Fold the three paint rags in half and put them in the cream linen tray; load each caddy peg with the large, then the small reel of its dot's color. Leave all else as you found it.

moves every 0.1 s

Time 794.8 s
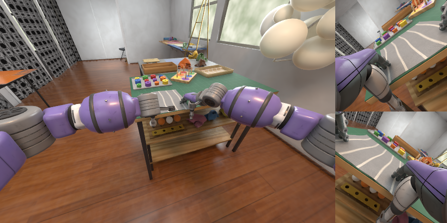C537 R524595373490597524465474590096t515488623i521605624m504606625r488607622e587551283 L477596360493597525525525407096t515512623i521394624m504393625r487393622e419549290 E500537

hold
Lm500501500
R500501500m500501500
Rm500501500
R500502501
Rm500501500
R500501500
hold
Lm500502500
hold
L500501500
R500502500 L500502500m501502501
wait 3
L500502499
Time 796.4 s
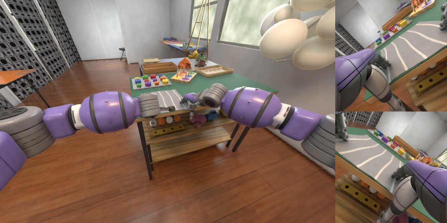C537 R524596373490597524465474590096t515488623i521605624m504607625r488607622e587551283 L477596360493597525525526407096t515512623i521394624m504393625r487393622e419550290 E500537

R501502499m500499500 L501502498m500503501
R502502497 L502502496
R502502495 L502502494
R502501493m499497501 L502502492m500505501
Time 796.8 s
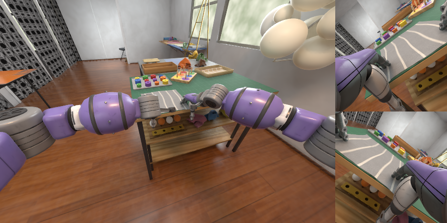C537 R525596371490597524465474590096t515488623i521606624m504609624r488607622e588551282 L477596359493597525525526407096t515512623i521394624m504391625r487393622e419550289 E500537

R502501493i500499500 L503502491m500506501
R502501492m499496501 L504502491m500507501
R502502493m500495501 L504502491
R502502493m500494501 L503502490i500501500m500508501
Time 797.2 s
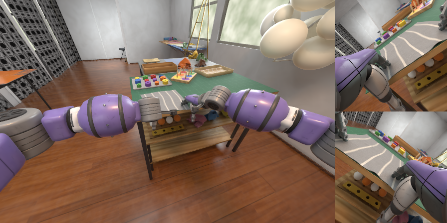C537 R525596368490597524465474590096t515488623i521606624m503609625r488607622e591551280 L479596355493597525525526407096t515512623i521394624m504391625r487393622e418550289 E500537

R503501492 L503502490
R503501492m501493502 L503502490m500508501
R503501492m501493502 L503502491
R502501492m501492502 L504502491
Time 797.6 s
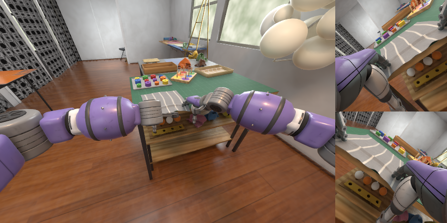C537 R527596365490597524465474590096t515488623i521606624m504609625r488607622e593552278 L480596351493597525525526407096t515512623i521394624m504393625r487393622e418551289 E500537

R503502492 L504502490m500508501
R502502493m500491501 L503502490
R502501494 L502502492
R502501495m500491501 L502502494
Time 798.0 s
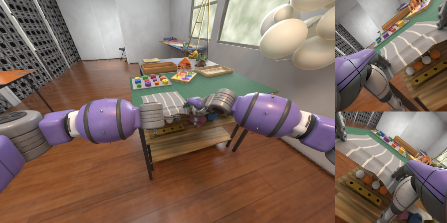C537 R527596362490597524465474590096t515488623i521606624m504608625r488607622e595552277 L481596348493597525525526407096t515512623i521394624m504393625r487393622e418552289 E500537

R502502496m500491501 L502502495m500508502
hold
R500502499
hold
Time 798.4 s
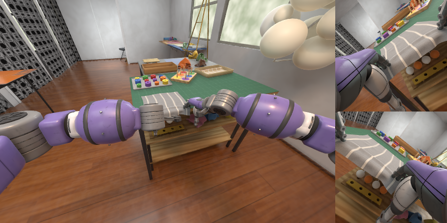C537 R528596361490596524465474590096t515488623i521606624m504607625r488607622e596552276 L481596347493597525525526407096t515512623i521395624m504393625r487393622e418552289 E500537

Rm500492502 Lm500509501
hold
hold
Lm500509501
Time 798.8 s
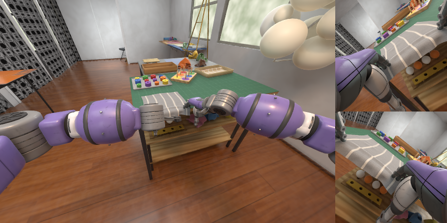C537 R528596361490596524465474590096t515488623i521606624m504607625r488607622e596552276 L481596347493597525525526407096t515512623i521395624m504393625r487393622e418552289 E500537

hold
hold
hold
hold
Rm501491501 Lm501509502
hold
hold
hold
hold
Rm500492501
hold
hold
Lm500509501
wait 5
R499501500500500500500t500510501i500491501m500497500r500495500 L501501500500500500500t500491501i500509501m500503500r500505500
R499499500502500501500t500515501i500485501m500499500r500490500 L500499500502500500500t500485501i500515501m500501500r500510500
R498495501504499502500t500510502i500492502m500499500 L500496501504500501500t500485501i500515501r500512500
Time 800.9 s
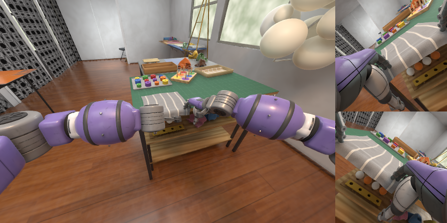C537 R528595361489596527465471589086t515499624i521595625m504605625r488600622e596552275 L481595347493596528525529407086t515501624i521405625m504395625r487401622e418552288 E500537

R497492503506499502500t500512501i500492501m500494500r500492500 L500493503506500502500t500495501i500504501m500503500r500507500
R497491503508499503500t500503500m500498500r500498500 L499491504508500502500t501484501i500509501m500511500r500507500
R497492502509498504500i500498499m500493500r500495500 L499492504509500502500t500497500i500502500m500504500r500503500
R498495502510498504500t500500499i500497499m500490500r500495500 L499494503510500503500t500499499m500506500r500505500
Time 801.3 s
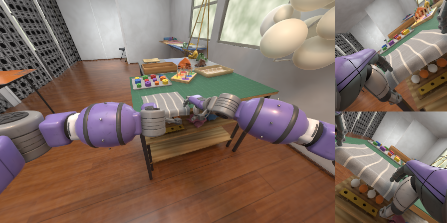C537 R526591363484591538465459584076t515504624i521591625m504599625r488594622e598554274 L480592349490591539524541412068t515491625i521413626m504402625r487408622e418552289 E500537

R498498502510499504500i500498500m500488500 L500497502510500503500m500505500
R499500502510499505500t500511500i500494500m500499500r500497500 L500501501511500503500m500509500e503502501
R500501501511498505500t501523499i500487500m500497500e502524487 L500502500512500503500t500501500m500505500
R499502499512498505500t500499500i500501500m500497500e496541482 L500502500512500503500t500499500m500501500
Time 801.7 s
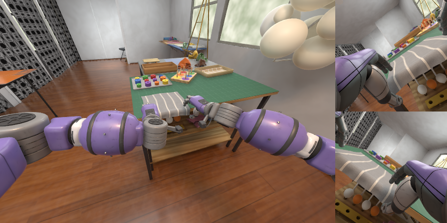C537 R525591364478584550466446577059t516514624i521584625m504593625r488590622e599562269 L480591350486584552522554419069t515494624i521411625m504409625r487411622e419553289 E500537

R499503499512498506500i500505500e486558476 L500503499513500504500t500501500m500502500
R501505500512499506500t499486500e480559473 L500504499513500504500
R503505500512500505500i500502500e479548475 L500504499512500503500t500501500
R503506500512499505500e480537479 L500505500512501503500
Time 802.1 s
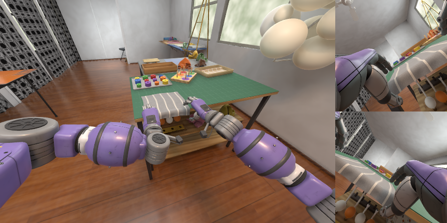C537 R525592364469570565470429563068t515506624i521588625m504589625r488590622e592585259 L480592350482570569518572432069t515495624i521411625m504411625r488411622e421556289 E500537

R502505501510499505500e484526484 L499505500510501503500
R500506501508499504500e487518489 L499506501508500502500
R500506502506500503500 L499506502506500501500
R499505503504500502500 L499505503504500501500
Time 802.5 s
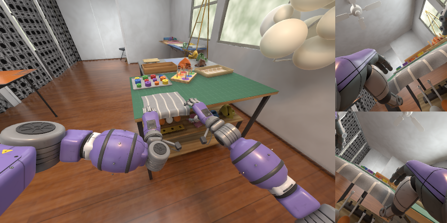C537 R526594365465560572474420554068t515505624i521588625m504588625r488590622e586593254 L480594351481561577515579441069t515495624i521411625m504411625r487411622e422559288 E500537

R498505505 L498505505
R498505508 L498505507
R498505509 L497505508
R498503505 L498503505
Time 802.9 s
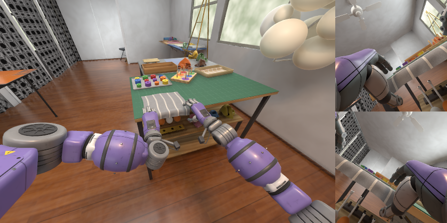C537 R525596368465560572474420554068t515505624i521588625m504588625r488590622e584593256 L479596354480560577515580442069t515495624i521411625m504411625r487411622e423560288 E500537

L499501502
hold
hold
R499501501 L500501501
R499501502 L500501502
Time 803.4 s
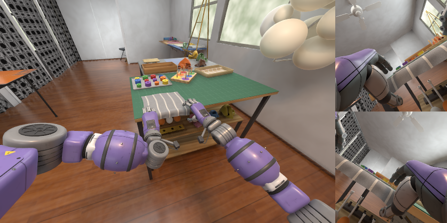C537 R525596368465560572474420554068t515505624i521588625m504588625r488590622e584593256 L479596354480560577515580442069t515495624i521411625m504411625r487411622e423560288 E500537

R499501504 L499501503501501500500
R498501505501500500500 L498501504
R498501505 L497501506501500501500
R498501506 L498500507
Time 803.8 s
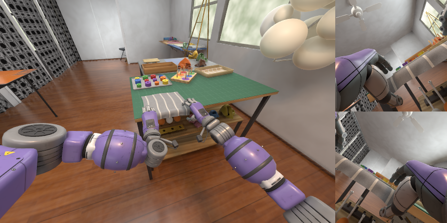C537 R524597370465559572474419553068t515505624i521588625m504588625r488590622e582593258 L478597356480559578514581443069t515495624i521411625m504411625r487411622e423561288 E500537

R498501507 L498500507
R497500507 L498500507
R497500508 L497500508
R497500508 L497500508
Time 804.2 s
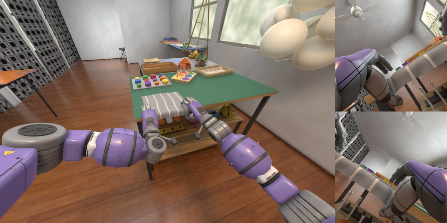C537 R523597374465559573474419553068t515505624i521588625m504588625r488590622e581592261 L477597360480559578514581443069t515495624i521411625m504411625r487411622e423560288 E500537

R498500507 L497499508
R498499506 L498499506e501496502
R499497504 L499498503
R500497501 L500497501
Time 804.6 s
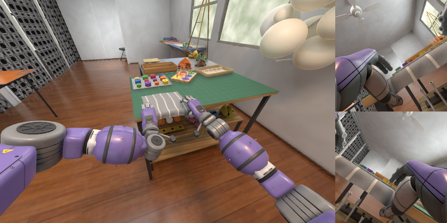C537 R522596376465559572474419553068t515505624i521588625m504588625r488590622e580591263 L476596362480559578514581443069t515495624i521411625m504411625r487411622e423559288 E500537

R501495498 L501495499
R501493497 L501494497
R501493497 L501494497
R502495496 L501494496
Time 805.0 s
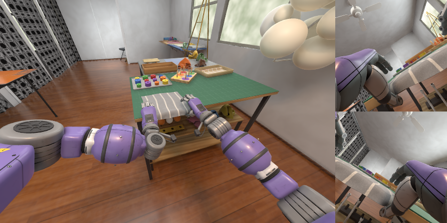C537 R522593375465559573474419553068t515505624i521588625m504588625r488590622e581591262 L477594361480559578514581443069t515495624i521411625m504411625r487411622e422558289 E500537

R502495495 L501495495
R502496494 L501496495
R501496494 L502496495
R501495495 L502495495
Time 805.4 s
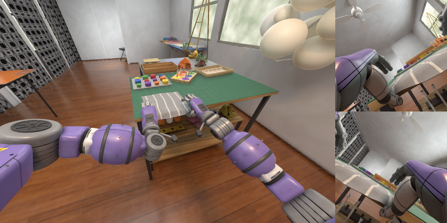C537 R523592372465559573474419553068t515505624i521588625m504588625r488590622e582591261 L477592358480559578514581443069t515495624i521411625m504411625r487411622e421558289 E500537

R502494496 L501495496
R502495496 L501494496
R501494496 L501494496
R501494496 L501494497
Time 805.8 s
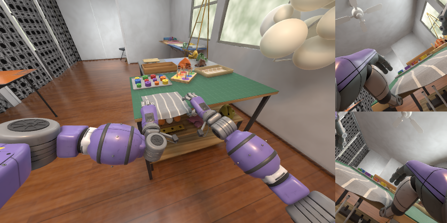C537 R524589371465559573474419553068t515505624i521588625m504588625r488590622e584591260 L478589357480559578514581443069t515495624i521411625m504411625r487411622e421557289 E500537

R500493498 L501493498e500493502
R500493500 L500493500
R500493502 L500493502
R499493503 L499493503
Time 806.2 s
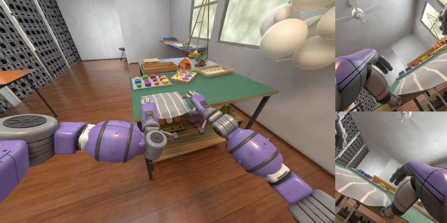C537 R524586371465559573474419553068t515505624i521588625m504588625r488590622e585590260 L478586357480559578514581443069t515495624i521411625m504411625r487411622e421555289 E500537

R499495504 L499495504
R498497504 L499497504
R498499505 L498499505
R499500505 L498500505
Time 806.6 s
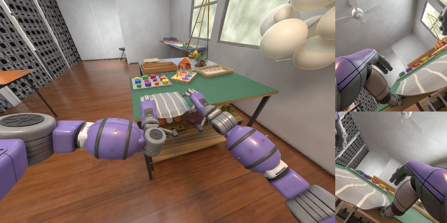C537 R523585373465559572474419553068t515505624i521588625m504588625r488590622e584588262 L477585359480559578514581443069t515495624i521411625m504411625r487411622e420554289 E500537

R499499504 L499500505
R499499503 L499500503
hold
L500500501
hold
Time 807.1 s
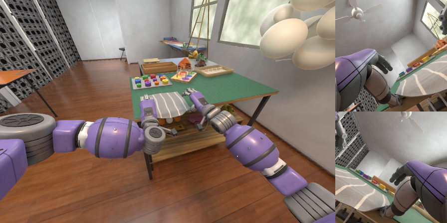C537 R523585374465559573474419553068t515505624i521588625m504588625r488590622e584588263 L477585360480559578514581443069t515495624i521411625m504411625r487411622e420554289 E500537

hold
Rt500502500 L500500499t500499500
R500501499t500506500i500495500m500495500r500495500 L500501499t500495500i500505500m500505500r500505500
R500503499 L500502498
R501503499t500505500m500495500r500495500 L501503498t500495500i500505500m500505500r500505500
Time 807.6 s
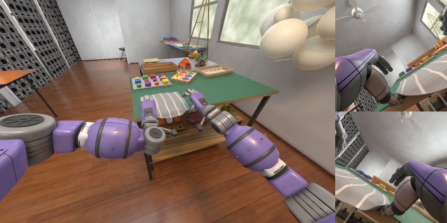C537 R523585374465559572474419553060t515510624i521584625m504585625r488586622e584588263 L477585360480559578514581443061t515491624i521415625m504415626r488415622e420554289 E500537

R501502498t500505500i500495500m500495500r500495500 L501502498t500495500i500505500m500505500r500505500
R501502498i500495500m500495500r500495500 L500502498t500495500i500505500m500505500r500505500
R501503498t500504500i500495500m500495500r500495500 L500503498t500496500i500505500m500505500r500505500
R501503499t500504500i500495500m500495500r500495500 L500503498t500496500i500505500m500505500r500505500
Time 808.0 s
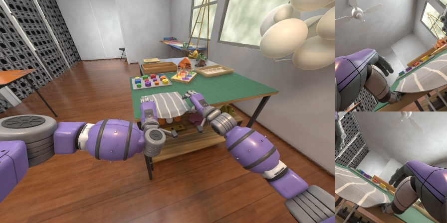C537 R523586373465559573474419553050t515514624i521579625m504579625r488580622e584589262 L477586359480559578514581443050t515486624i521421625m504421626r488420622e420555289 E500537

R501503499t500504500i500495500m500495500r500495500 L501503498t500496500i500505500m500505500r500505500
R501503498t500504500i500495500m500495500r500495500 L501502498t500496500i500505500m500505500r500505500
R501503498t500504500i500495500m500495500r500495500 L500502498t500496500i500505500m500505500r500505500
R501502498t500504500i500495500m500495500r500495500 L500503498t500496500i500505500m500506500r500505500
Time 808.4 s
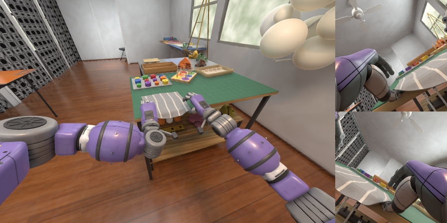C537 R523588372465559573474419553039t515519624i521573626m504573625r488574622e584589261 L477587358480559578514581443040t515482624i521427626m504427626r488427622e420556289 E500537

R501502499t500504500i500495500m500495500r500495500 L501503498t500496500i500505500m500506500r500505500
R501503499501500501500t500504500i500494500m500495500r500495500 L501503498t500496500i500505500m500506500r500505500
R501503498t500504500i500494500m500495500r500495500 L501502498t500496500i500506500m500506500r500505500e501498501
R500503498t500504500i500494500m500495500r500495500 L500502498t500496500i500506500m500506500r500505500
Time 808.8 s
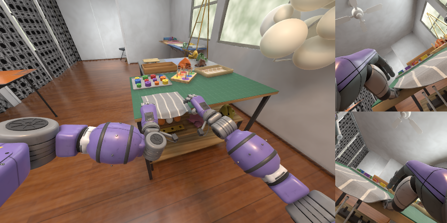C537 R524589371464558573475419552028t515524624i521566626m504567625r488568622e584591260 L477589357480559578514581443028t515477624i521433626m504434626r488433622e421556289 E500537

R500502498t500504500i500494500m500495500r500495500 L500502498t500495500i500506500m500506500r500505500
R501503498t500504500i500494500m500495500r500495500 L500503498t500495500i500506500m500506500r500505500
Rt500504500i500494500m500495500r500495500 L500503498t500495500i500506500m500506500r500505500
R501502499t500504500i500494500m500495500r500495500 L501503498t500495500i500506500m500506500r500505500
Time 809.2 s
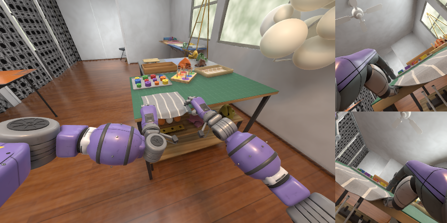C537 R524590371464558573475419552016t515528624i521559626m504560626r488561622e584591259 L477590356480559578514581443015t515472624i521441626m504442626r488439622e421556289 E500537

R501503498t500505500i500494500m500494500r500495500 L501502498t500495500i500506500m500506500r500505500
R501503498t500505500i500494500m500494500r500495500 L500502499t500495500i500506500m500506500r500505500
R501502498t500505500i500493499m500494500r500495500 L500503498t499495500i500507499m500506499r500505500
R501503498t500505500i500493498m500494499r500495500 L500503498t499495500i500507499m500506500r500505500
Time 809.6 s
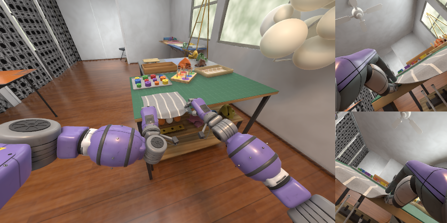C537 R525591370464558573475419552006t516533624i521553626m504554626r488556622e584592258 L478591356480559578514581443004t516466625i521447626m504448626r488445622e421557288 E500537

Rt499505500m500494500r500495500 L501502498t500495500m500504500r500505500
R500501500t499505500m500495500r500495500 Lt500494500r500505500
Rt500507500r500495500 Lt500492499m500502499r500505500
Rt500508499 Lt502483495i499508497m500506497
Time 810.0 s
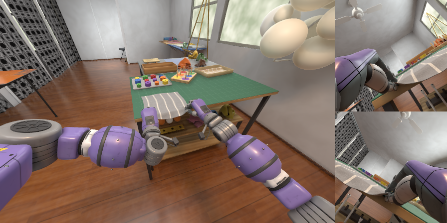C537 R525592370464558573475419552000t515536625i521549625m504548626r488550622e584592258 L478591355480559578514581443000t514465626i521451625m504452626r487451622e421558288 E500537

Rt500507499i500499500m500498499 Lt504470487i498516493m501509495
Rt502518494i499491497m500494497 Lt506460479i497522488m502513492
Rt504531486i498483492m501490494
Rt505539479i497477489m502487493
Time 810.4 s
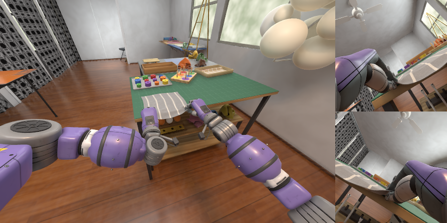C537 R525592370464558573475419552000t515539625i521550626m504547626r488547622e584592258 L478591355480559578514581443000t514461625i522453625m503452626r488453622e421558288 E500537

Lm502512493
hold
Rm502491494
Rt505537480
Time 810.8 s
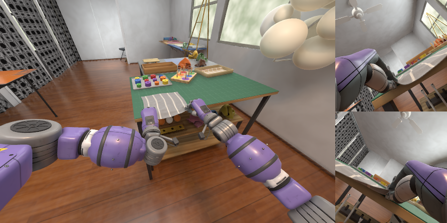C537 R525592370464558573475419552000t515541625i522549625m503545625r488547622e584592258 L478591355480559578514581443000t514460624i522452625m504452626r488453622e421558288 E500537

R500498500 L500498501500500499500
R499495502499500500500 L500495501
R498489504498501499500 L499490503499500500500
R497485505498502499500 L499485504498500500500
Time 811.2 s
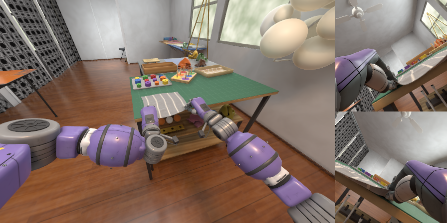C537 R524590370464559572474419553000t515541625i522550625m504546625r488547622e584591259 L478590355481559578515581443000t514460624i522452625m504452626r488453622e421557288 E500537

R495481506498502499500e493497510 L499481505497501499500e495485502
R495479508497503498500 L499478506497501499500e494483501
R495476509497503498500 L498476506497501499500e493484500
R496475510497503499500 L498476506497501499500e493485500
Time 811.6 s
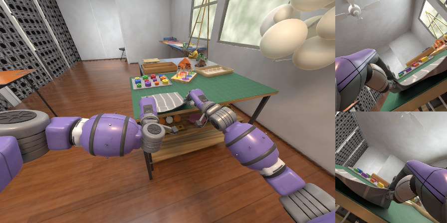C537 R523582373469563571475422557000t515541625i522550625m504546625r488547622e582588264 L477582358482563576515578439000t514460624i522452625m504452626r488453622e418550289 E500537

R495476511497502499500 L498477507497502499500e494484500
R495476512497502499500 L497476508497502499500
R495476513497503499500 L496476508497502499500
R495477513497503499500 L496477507497501499500
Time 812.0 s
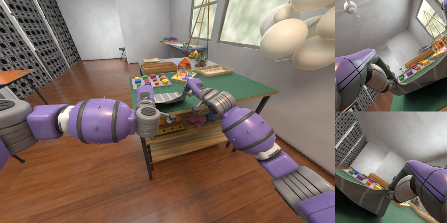C537 R520570379473567569476425562000t515542624i522550626m504546625r488547622e579582272 L476570361485567573514574435000t514460624i522452625m504452626r488453622e415544288 E500537

R496477512497503498500 L496476507497501499500
R496476511496503498500 L497476507497502500500e494483498
R496476510496502499500 L497476506497502500500e495482498
R497476508497502499500e498477515 L498476505496502499500e495484498
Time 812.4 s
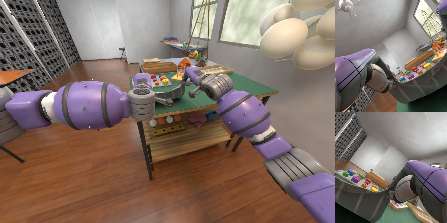C537 R519560384477571566477430567000t515542624i522550626m504546625r488547622e575574280 L475560364487570570513571431000t514460624i522452625m504452626r488453622e413537288 E500537

R498476505497503499500e500476513 L499476503496502499500e496486497
R499476502497503499500e500477511 L499476502497502500500e496486497
R498476501497503499500e502476510 L499476500497502500500e497486497
R499477500497503499500e501477509 L500477498497502499500e497486497
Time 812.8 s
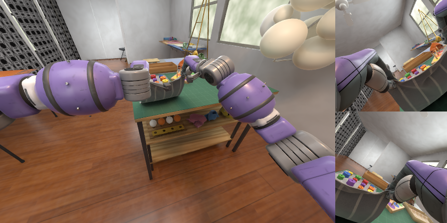C537 R518551385480574564478433571000t515542624i522550626m504546625r488547622e575564285 L474551365490574567512568427000t514460624i522452625m504452626r488453622e411531287 E500537

R499475500497503499500e500476508 L501475497497502499500
R499475499497503499500e500474508 L501474496497502500500
R500475498497503499500e500475507 L501476494496502500500
R500475498497503499500 L502476493496502499500
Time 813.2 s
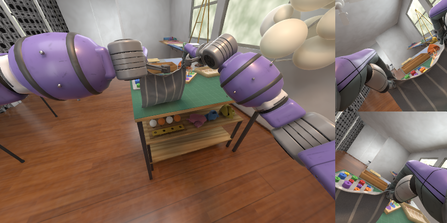C537 R518540385484577562481436575000t515542624i522550626m504546625r488547622e575553288 L475540363492577563510564424000t514460624i522452625m504452626r488453622e410524285 E500537

R500476496496503499500 L502476492497502499500t506464481
R500475495497503499500 L502475491497502500500
R500476495497503500500e499476503 L503477490497501500500
R500479495497503500500e501475502 L503479490497501500500
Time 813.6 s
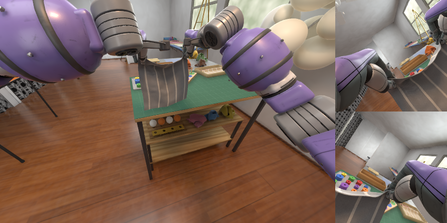C537 R518529383488580558483440578000t515542624i522550626m504546625r488547622e574544291 L476529359494580560508560420000t514460624i522452625m504452626r488453622e411519284 E500537

R501484495498503499500 L503484492498501500500
R500489496498502499500 L502488494499501500500
R500493498 L501493496499501500500
hold
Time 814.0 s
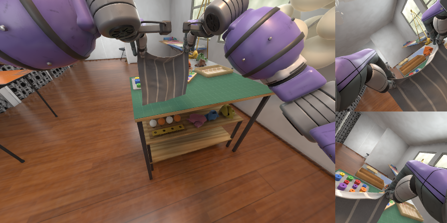C537 R518523381490582556486443581000t515542624i522550626m504546625r488547622e573538291 L477523356496582557507557418000t514460624i522452625m504452626r488453622e411516283 E500537

L500500500
hold
R500500500
hold
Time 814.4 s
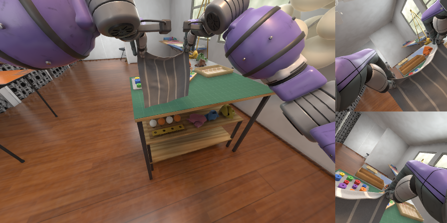C537 R518523381490582556486443581000t515542624i522550626m504546625r488547622e573538291 L477523356496582557507557418000t514460624i522452625m504452626r488453622e411516283 E500537

hold
R500499500
hold
hold
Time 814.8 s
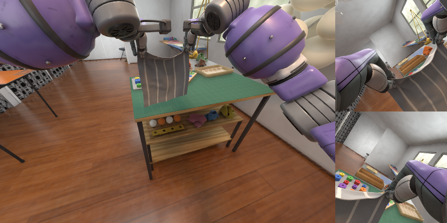C537 R518522381490582556486443581000t515542624i522550626m504546625r488547622e573538291 L477523356496582557507557418000t514460624i522452625m504452626r488453622e411516283 E500537

hold
B502499500
B505497499
B511494499
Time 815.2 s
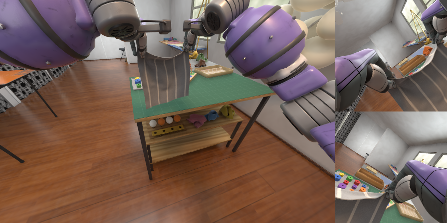C537 R518522381490582556486443581000t515542624i522550626m504546625r488547622e573538291 L477523356496582557507557418000t514460624i522452625m504452626r488453622e411516284 E500537

B517491498
B523489497
B528486497
B533483496
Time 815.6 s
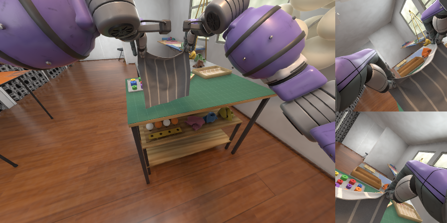C537 R518522381490582556486443581000t515542624i522550626m504546625r488547622e573538291 L477523356496582557507557418000t514460624i522452625m504452626r488453622e411516284 E500537

B538480495
B542478495
B545476495
B549474494
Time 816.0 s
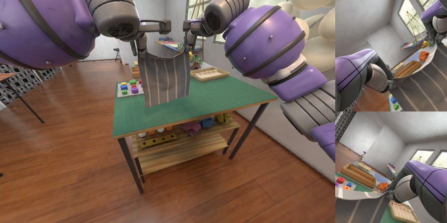C537 R518522381490582556486443581000t515542624i522550626m504546625r488547622e573538291 L477523356496582557507557418000t514460624i522452625m504452626r488453622e411516283 E500537

B553473494
B556471494
B560469493
B561468492
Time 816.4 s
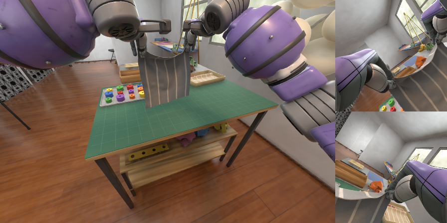C537 R518522381490582556486443581000t515542624i522550626m504546625r488547622e574538291 L477523356496582557507557418000t514460624i522452625m504452626r488453622e411516284 E500537

B562467492
B564466492
B564467493
B564467493
